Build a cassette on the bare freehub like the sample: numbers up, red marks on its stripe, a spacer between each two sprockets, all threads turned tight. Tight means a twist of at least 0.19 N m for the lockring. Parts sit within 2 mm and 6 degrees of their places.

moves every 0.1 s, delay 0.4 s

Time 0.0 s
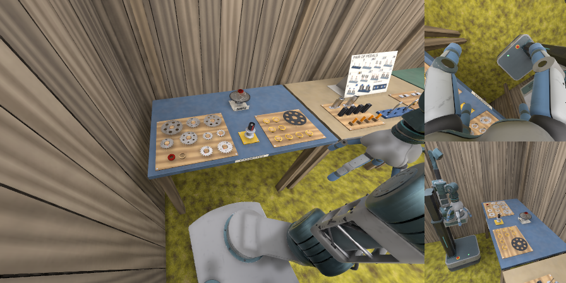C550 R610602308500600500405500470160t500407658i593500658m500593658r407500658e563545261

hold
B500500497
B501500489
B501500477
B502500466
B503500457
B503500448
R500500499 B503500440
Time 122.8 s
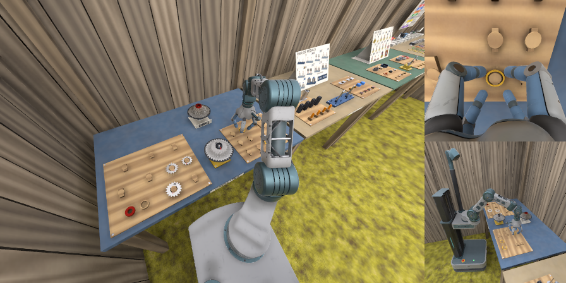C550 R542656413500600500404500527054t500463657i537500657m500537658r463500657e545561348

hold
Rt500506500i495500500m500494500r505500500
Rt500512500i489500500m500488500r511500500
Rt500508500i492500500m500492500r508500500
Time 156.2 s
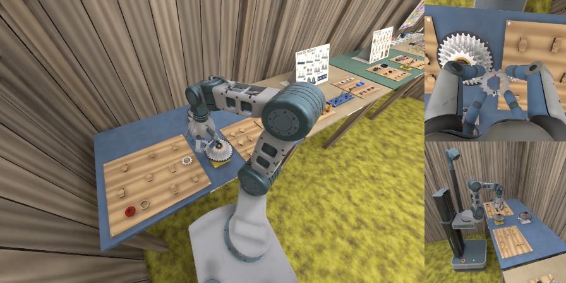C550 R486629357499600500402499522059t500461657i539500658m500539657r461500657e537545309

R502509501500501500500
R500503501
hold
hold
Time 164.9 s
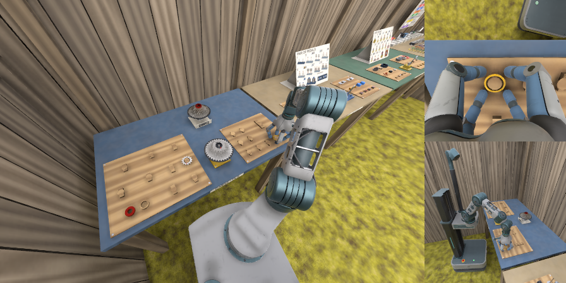C550 R592661395500600500404500527054t500464658i536500658m500536657r464500658e570560336

Rt500503500i498500501m500498501r502500501
Rt500499500i501500500m500501501r499500500
Rt500503499i495500498m500496499r505500498
R500499500t500503499m500496498
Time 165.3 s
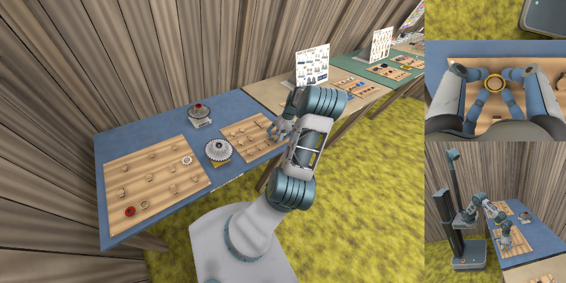C550 R592661395500600500404500527040t500470657i529500656m500529656r471500656e570560336

R500492500t500504499i494500498m500495498r506500498
R500484500
R499474500
R496466499
R486464494
R474467490e488486479
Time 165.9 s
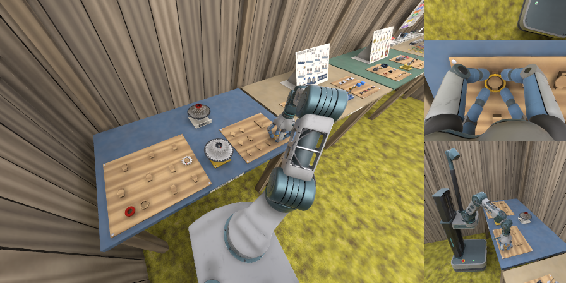C550 R592659395500600500404500527038t500471657i528500657m500528657r471500657e570560335

R463472487
R458477484
R453482483
R452485482
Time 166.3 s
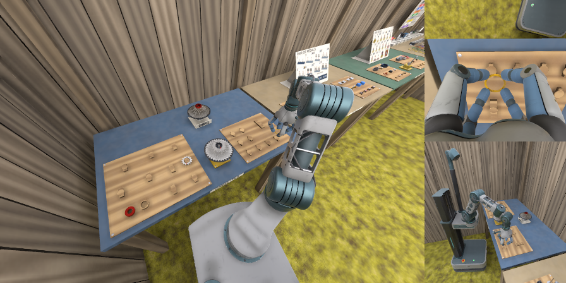C550 R587645394500600501404500527038t500471657i528500657m500528657r471500656e567555330

R452487482
R451489482
R450491481
R451492481
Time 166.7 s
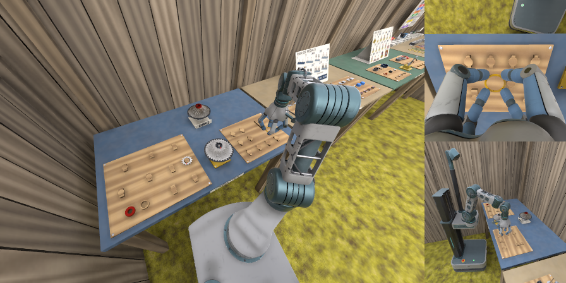C550 R569635387500600501404500527038t500471657i528500657m500528657r471500656e559549319

R451494482
R450495482
R450496482
R451498482
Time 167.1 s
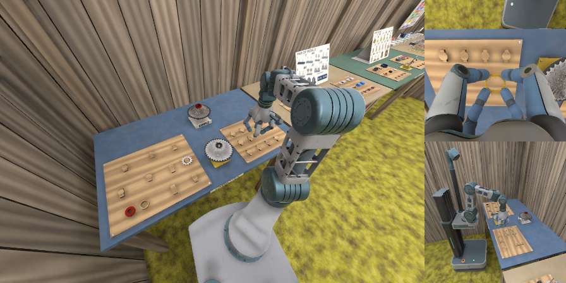C550 R548631379501600501404500527038t500471657i528500657m500528657r471500656e552546310

R451501482
R451503482
R457507483
R465510487
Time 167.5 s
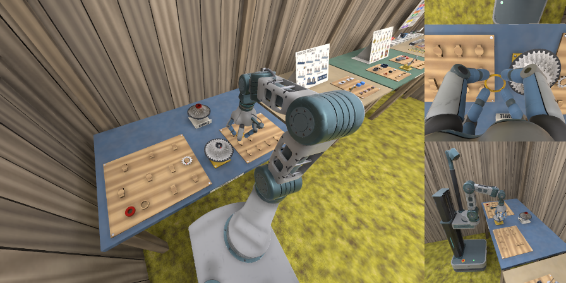C550 R526629371501600501404500527038t500471657i528500657m500528657r471500656e548545304

R478513492
R491513496
R498508499
hold
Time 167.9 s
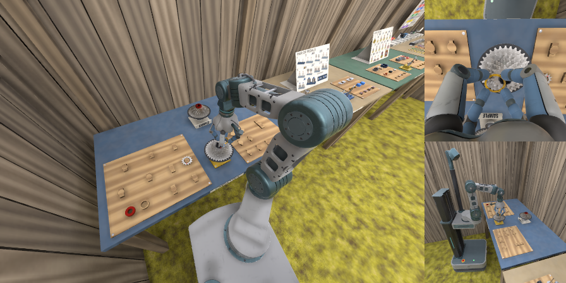C550 R507631363501600500404501527038t500471657i528500657m500528657r471500656e544545304

hold
hold
R501501501
hold
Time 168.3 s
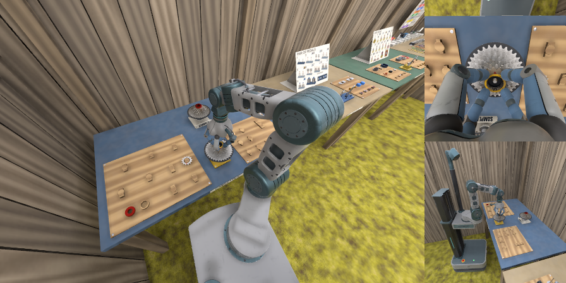C550 R503635362500600500404500527038t500471657i528500657m500528657r471500656e542545306

R500501500
hold
hold
hold
Rt500502499i497500499m500498499r503500499
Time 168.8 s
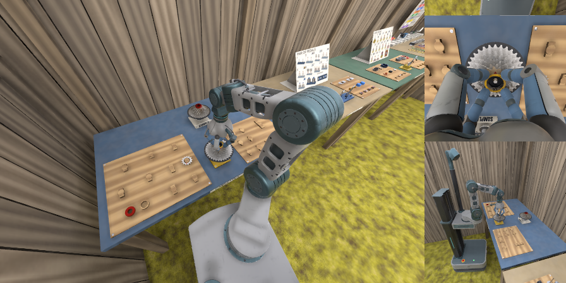C550 R503635362500600500404500527038t500471657i528500657m500528657r471500656e542545306

Rt500499500i501500500m500499500r501500500
Rt500498500i502500500m500502500r498500500
Rt500496500i504500500m500504500r495500500
Rt500493500i506500500m500507500r493500500
hold
Ri504500501m500504501
Rr498500501
Rm500501501
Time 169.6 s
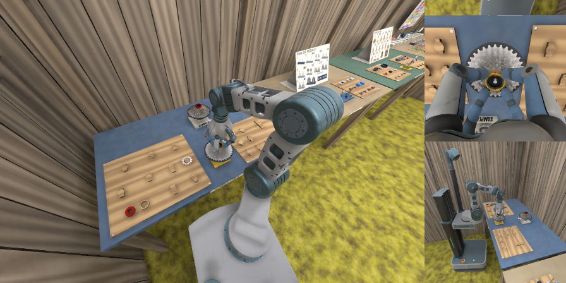C550 R503635362500600500404500527044t500468657i531500657m500531657r468500657e542545306

Ri501500500m500501500
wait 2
R500493500500501500500t500494501i506500500m500506500r494500500e505500500
R498486499500502500500
R489484498500504500500t500495500
R475487496500507500500
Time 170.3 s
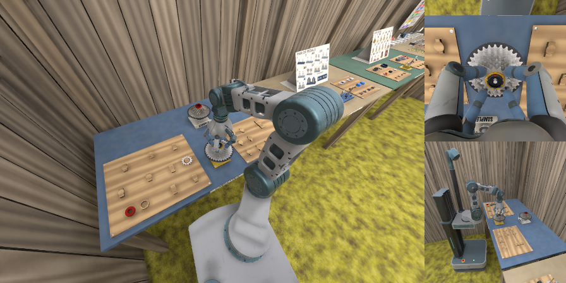C550 R503635362500600500404500527055t500463657i537500657m500537657r463500658e542545306

R461496494500511500500
R453505493500513500500
R450514492500513500500
R450520492500514501500
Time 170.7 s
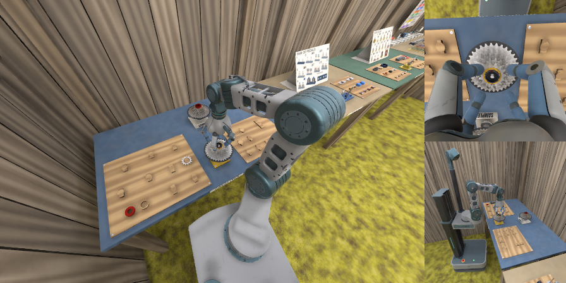C550 R499630362500600500405500531066t500457658i542500658m500542658r458500658e542545306

R454526493500514501500
R458531494500514501500
R466537495500513501500
R476538496500512501500
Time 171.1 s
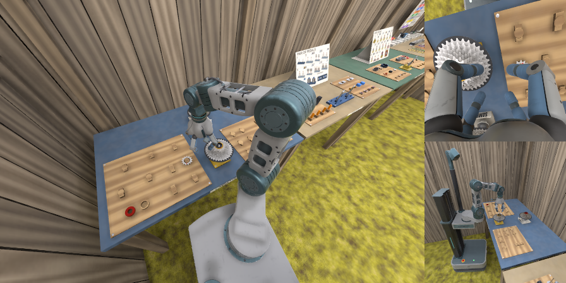C550 R480633358501600500413500549066t500457657i542500658m500543658r457500658e532545312

R487532498500509501500
R496522499500505501500
R500511500
hold
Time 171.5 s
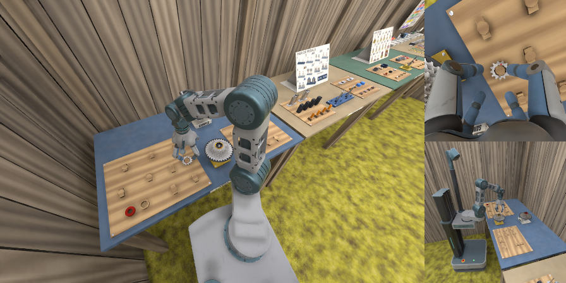C550 R463647356501600500424500565066t500457657i542500658m500543658r457500658e516547319

R501500500500500500500
R501500500
hold
hold
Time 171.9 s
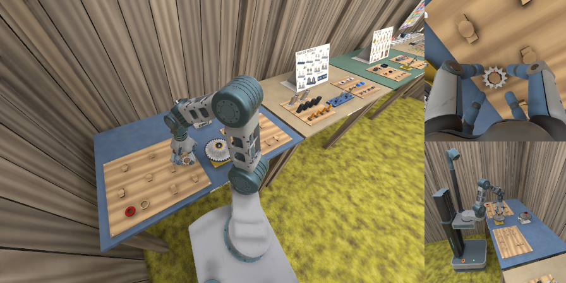C550 R460655355500600500429500571066t500457657i542500658m500543658r457500658e509548322

R500505500
R500511500
R500513500
R500511500
R501507500
hold
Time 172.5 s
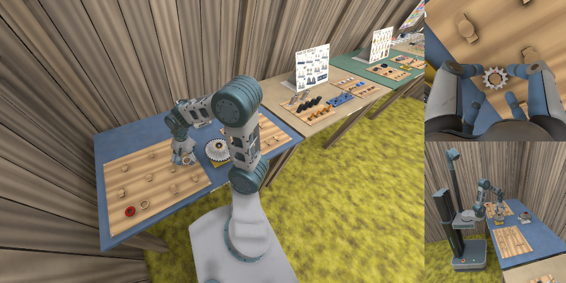C550 R461657355500600500429500571066t500457657i542500658m500543658r457500658e509549323

hold
hold
Rt500511500i489500500m500488500r512500500
hold
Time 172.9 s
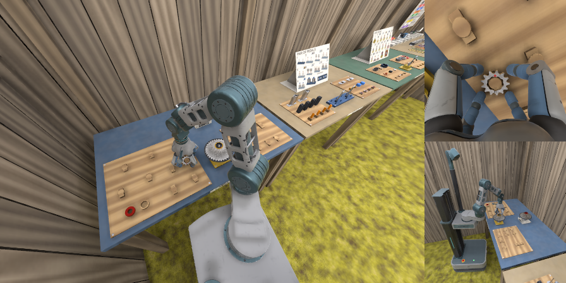C550 R461661355500600500429500571066t500457657i542500658m500543658r457500658e507550324

Rt500502500i498500499m500498499r502500499
Rt500502499i494500498m500494498r506500498
Rt500504498i492500497m500492497r508500497
hold
R500496500
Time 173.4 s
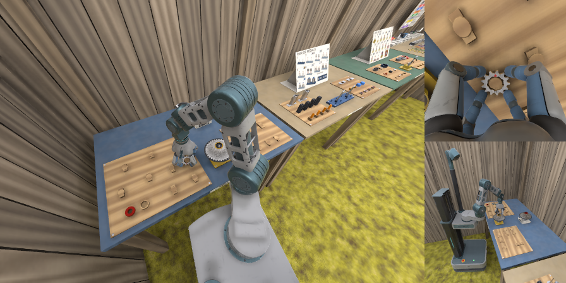C550 R461661355500600500429500571052t500465657i536500658m500536658r464500658e507550324

R500489500
R500479500500499500500
R501468500500498500500i492500498
R506460501500495500500
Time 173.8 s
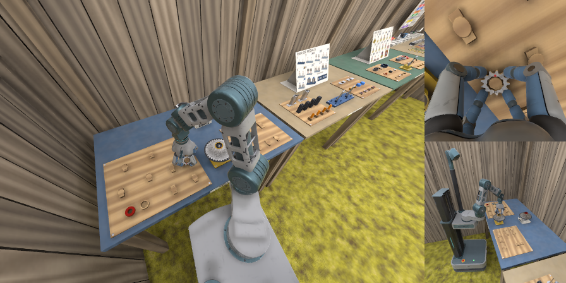C550 R461661355500600500429500571051t500465657i535500657m500535657r465500657e507550324

R515458502500491500500
R526461505500488500500
R535467506500487499500
R542473507500487499500
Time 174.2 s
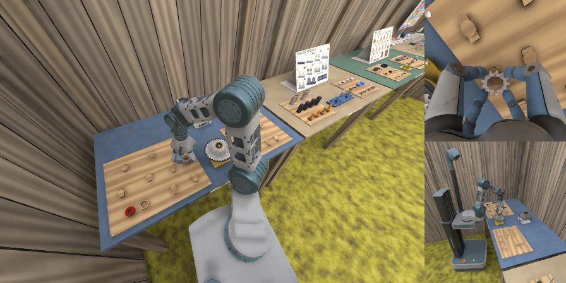C550 R461652355500600500428500570051t500465657i535500657m500535657r465500657e511548321

R545479507499486500500
R548486507499486499500
R549492508500487499500
R544499507500488499500
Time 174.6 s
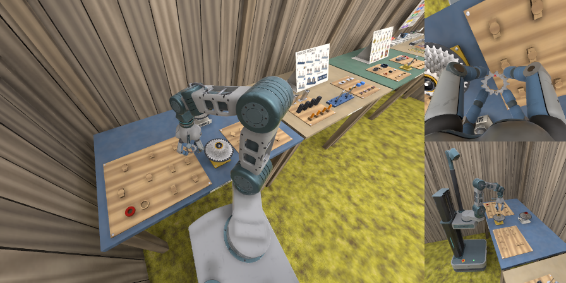C550 R471636357500600501418499557051t500465657i535500657m500535657r465500657e525546315

R536507506500490499500
R524513504500493499500
R512515502500495500500
R504512500
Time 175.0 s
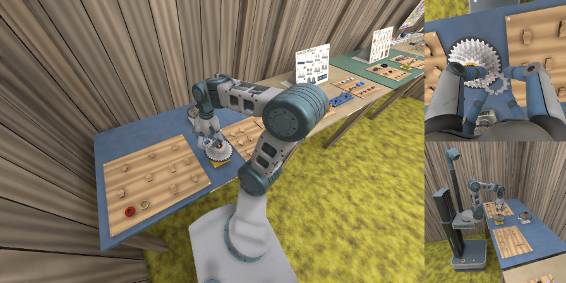C550 R491629360500600500408500539051t500465657i535500657m500535657r465500657e538545308

R500506500
hold
hold
hold
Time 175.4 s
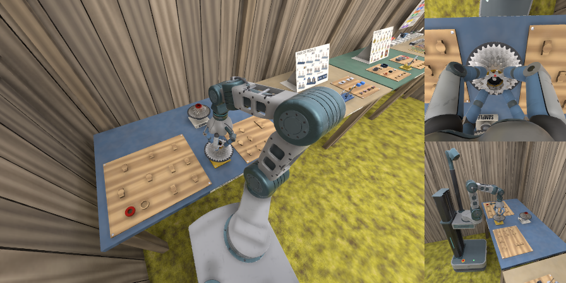C550 R503633362500600500404500528051t500465657i535500657m500535657r465500657e542545306

R500501500
R500503500
R500504500
R500503501
hold
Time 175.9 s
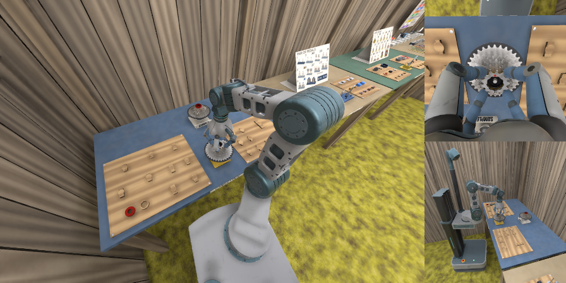C550 R503635362500600500404500527051t500465657i535500657m500535657r465500657e542545306

R500501500
hold
hold
Rt500502499i494500498m500495498r505500498
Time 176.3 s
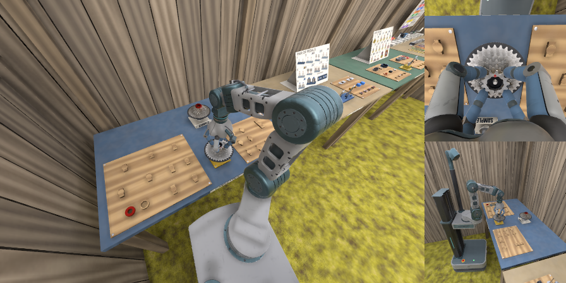C550 R503636362500600500404500527051t500465657i535500657m500535657r465500657e541545307

Rt500501500i498500500m500498500r502500500
Rt500499500i501500500m500501500r499500500
Rt500497500i503500500m500503500r497500500
Rt500495500i505500500m500505500r495500500
Rt500493500i507500500m500508500r492500500
Rt500496500i505500500m500506500
Rr496500500
Rm500501500r499500500
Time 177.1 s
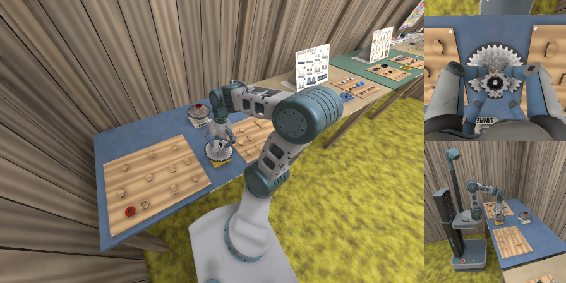C550 R503636362500600500404500527054t500463657i537500657m500536657r464500657e541545307

hold
hold
R500492500500499500500t500504500i495500500m500496500r505500500
R498485499500497500500
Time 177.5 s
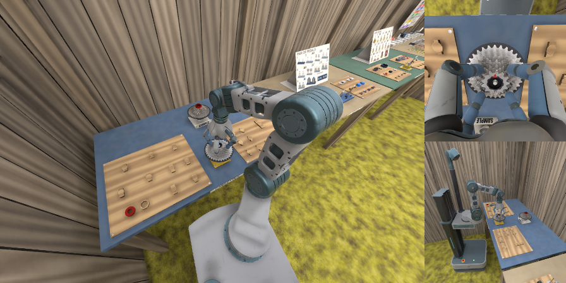C550 R503637362500600500404500527067t500457657i543500657m500543657r456500657e541545307

R490481492500493500500i495500500m500496500r505500500
R480482485500489500500t500504500i496500500m500496500r505500500
R468486477500485500500i497500500m500496500
R461492471500483499500t500506498i490500497m500490497r510500497
R457498469500482499500t500501500i499500500m500498500r501500500
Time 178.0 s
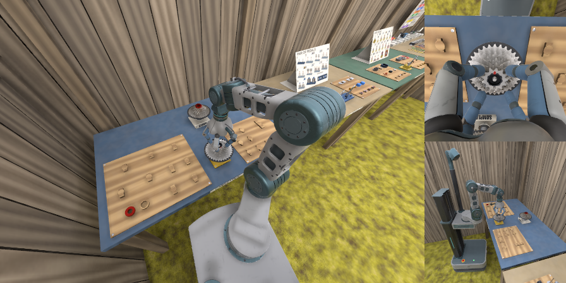C550 R502632362500600500403500524060t500461657i539500657m500540657r460500657e542545306

R457502468499481500500t500506499i489500497m500490497r511500497
R457505468499481501500t500497501i502500501m500503501r498500501
R457506469499482501500t500504499i493500498m500493498r507500498
R457508469500482500500t500497501i506500502m500505502r494500502
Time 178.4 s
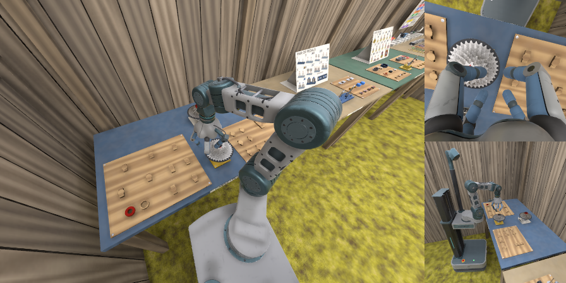C550 R488627351500600501400500502048t500466656i533500656m500533656r467500656e541546304

R457509469500481500500
R458510469499481501500
R458510469499482501500
R458511469500482501500
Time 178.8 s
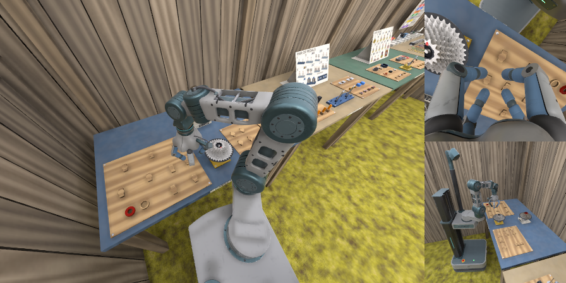C550 R471629339500600500403500477046t500466656i530500656m500531656r470500656e534546308

R458512469500481501500
R458513470500481500500
R459514470500481500500
R459515470500482501500e459508495
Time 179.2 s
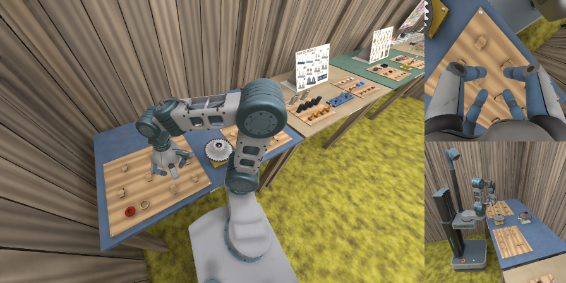C550 R451634324500600500414500448051t500465657i534500657m500535657r465500657e520545311

R459516470500482501500
R460518470499482501500
R460519470499482501500
R464521474500483501500
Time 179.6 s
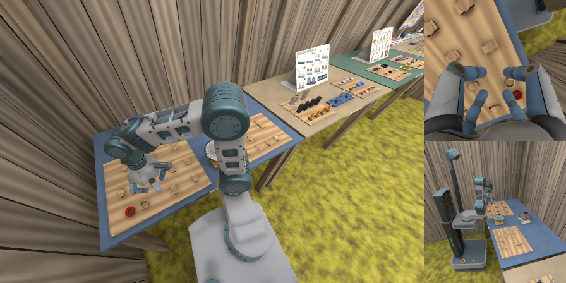C550 R433640311501600500433501426051t500465657i535500658m500535657r465500658e501547310

R470521478500484501500
R480520486500489501500
R491516494500494501500
R498508499
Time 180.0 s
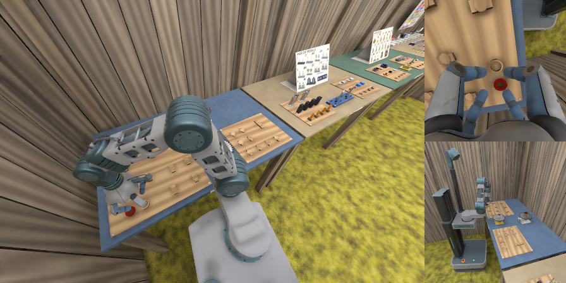C550 R415648298501600500455500411051t500465657i535500658m500535657r465500658e482552306

hold
hold
hold
hold
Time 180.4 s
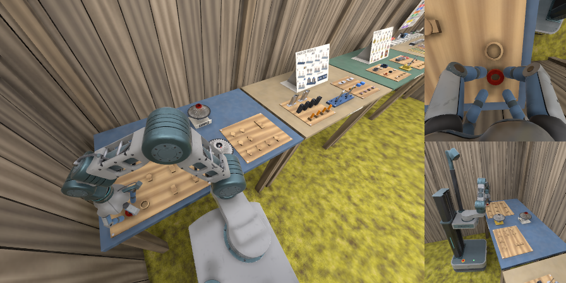C550 R408656292500600500469500405051t500465657i535500658m500535657r465500658e471556302

R501505500
R501511500
R500513500
R500512500
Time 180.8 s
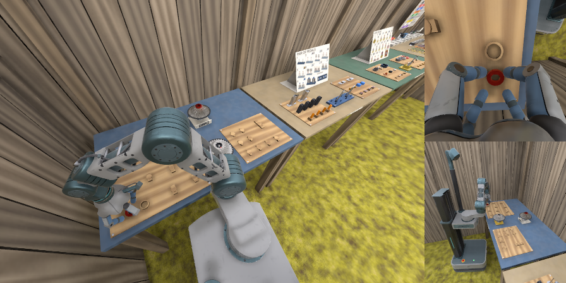C550 R408656292500600500468500405051t500465657i535500658m500535657r465500658e471556302

hold
R501502500
hold
hold
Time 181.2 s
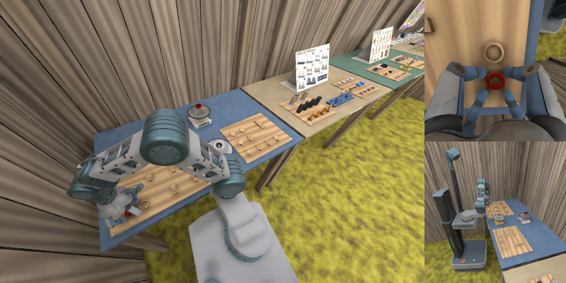C550 R408660292500600500468500405051t500465657i535500658m500535657r465500658e469557302

Rt500505500i494500500m500495500r506500500
Rt500511500i489500500m500489500r511500500
Rt500511500
Rt500502499i495500498m500495498r505500498
Rt500502498i492500496m500493496r508500496
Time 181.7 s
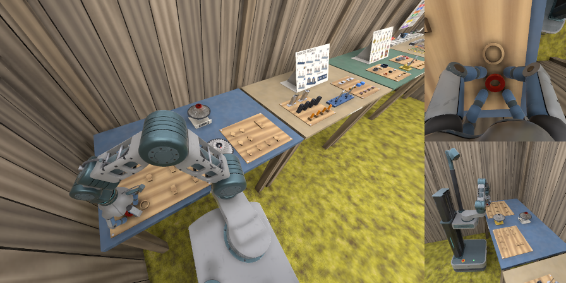C550 R408661292500600500468500405051t500465657i535500658m500535657r465500658e469558302

hold
R500499500i493500497m500494498r507500497
R500492500t500503499i494500498m500496499r506500498
R500484501
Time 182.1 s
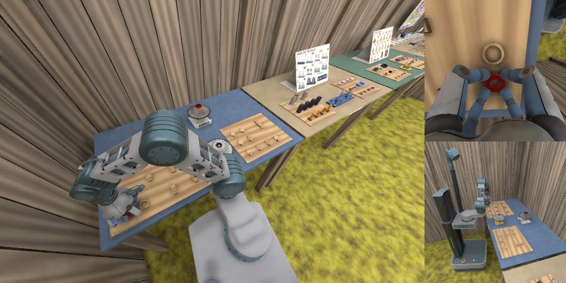C550 R408661292500600500468500405037t500472657i528500658m500528657r472500658e469558302

R501474501500499500500
R503466502500498500500
R512465509500496500500
R522469517500494499500
